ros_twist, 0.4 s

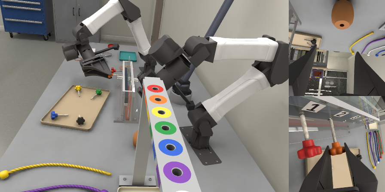R 317 -83 96, -32 82 -48, 13 54 83, 29. L 261 274 121, 62 -11 -77, 25 97 6, 75. Camera 471 832 510, -29 -83 -48, -96 28 11

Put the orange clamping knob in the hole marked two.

right_twist: {linear: {x: -0.006, y: -0.001, z: -0.004}, angular: {x: -0.06, y: 0.03, z: 0.01}}
right_gripper: {position: 0.019}
left_twist: {linear: {x: 0.000, y: 0.000, z: 0.000}, angular: {x: 0.00, y: 0.00, z: 0.00}}
left_gripper: {position: 0.075}
